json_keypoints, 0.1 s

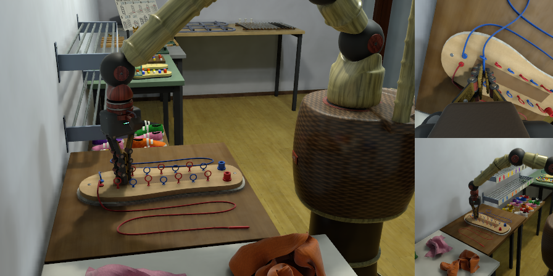R 720 239 45, 0 -1 -100, -80 -59 0, 4. Camera 576 1277 556, -6 -93 -37, -100 7 1
{"arm": {"points": [720.2, 239.7, 164.9, 730.3, 246.2, 44.9, 710.6, 231.7, 44.9]}}

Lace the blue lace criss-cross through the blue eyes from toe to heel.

{"arm": {"points": [688.4, 236.1, 166.1, 692.8, 244.0, 46.0, 683.0, 226.6, 46.1]}}
